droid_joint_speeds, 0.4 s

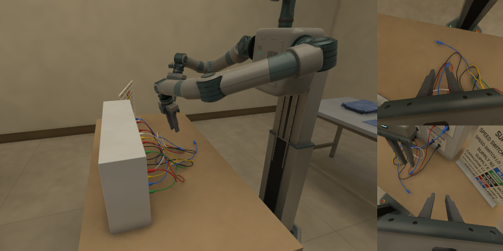R joints 9 65 -5 126 70 -88 6, 493 -420 244, 30 18 -94, 50 -87 -1, 34. L joints 73 -9 -94 63 92 -80 -89, 535 -195 139, -25 -10 -96, -35 94 0, 34. Torso joints 905. Base. Camera 826 902 646, -30 -87 -40, -95 32 1

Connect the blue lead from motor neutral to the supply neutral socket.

[0.00, 0.00, 0.00, 0.00, 0.00, 0.00, 0.00, 0.74, -0.01, -0.06, -0.09, 0.00, -0.10, -0.08, -0.60, 0.74, 0.000, 0.000, 0.000, 0.000]
